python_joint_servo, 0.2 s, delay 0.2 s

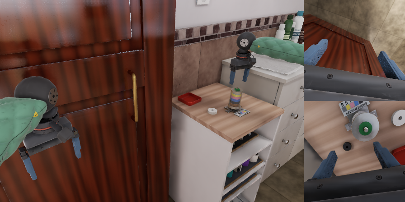R joints 121 71 -112 88 -80 97 -147, 753 -640 150, 0 1 -100, 30 96 1, 79. L joints 112 55 -97 104 -76 97 -131, 751 313 171, 0 0 -100, 0 100 0, 110. Torso joints 443. Base. Camera 244 397 596, 67 -57 -47, -65 -76 -1
right.servo_j([2.116, 1.233, -1.952, 1.537, -1.399, 1.699, -2.560])
right.gripper.move(0.079)
left.servo_j([1.947, 0.956, -1.693, 1.807, -1.322, 1.696, -2.288])
left.gripper.move(0.110)
torso.move(0.443)
base.move(0.000, 0.000, 0.000)

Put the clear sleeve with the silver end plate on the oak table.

right.servo_j([2.121, 1.260, -1.966, 1.656, -1.399, 1.679, -2.386])
left.servo_j([1.946, 0.955, -1.694, 1.807, -1.323, 1.695, -2.287])
torso.move(0.444)
